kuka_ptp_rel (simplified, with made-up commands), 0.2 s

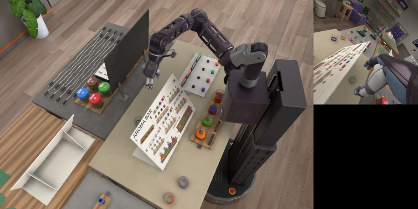R joints 119 44 -99 104 120 -60 -13, 460 -55 313, 0 0 -100, 34 94 0, 60, tips 13 3 104, 20 75 105, 5 75 105, -9 34 55, -18 32 50. Torso joints 667. Base. Camera 262 637 1201, 15 -53 -83, -98 -16 -8

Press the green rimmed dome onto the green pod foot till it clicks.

PTP_REL {A1 -4.71, A2 -1.15, A3 -0.66, A4 -3.17, A5 -2.18, A6 2.09, A7 -3.31}
GRIP(60.0)
